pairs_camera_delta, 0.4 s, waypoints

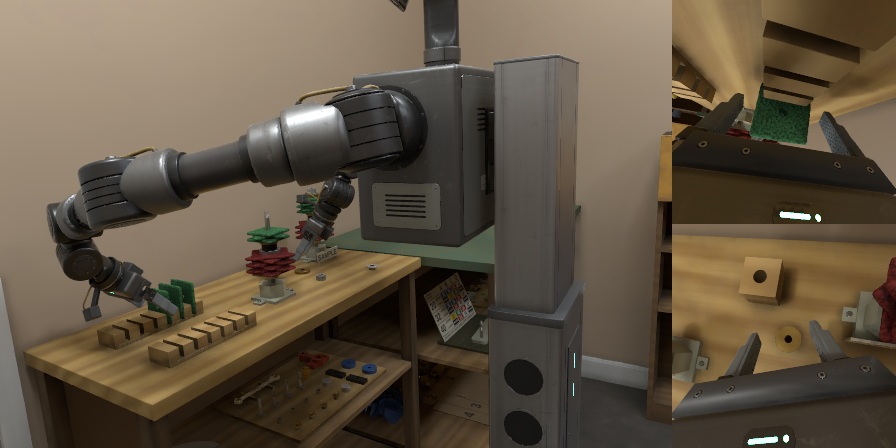R -101 83 1500, -50 81 30, 24 -20 95, 68. L -399 179 1148, 45 56 70, -82 -6 57, 106. Base. Camera 418, -6 -98 -19

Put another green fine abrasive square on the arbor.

R: position x=+0 y=+0 z=+0 | L: position x=+1 y=+2 z=+1 rotation rx=+0.0 ry=+0.0 rz=+0.1 grip=-35 | base forward=+0 left=+0 turn_left=+0.0
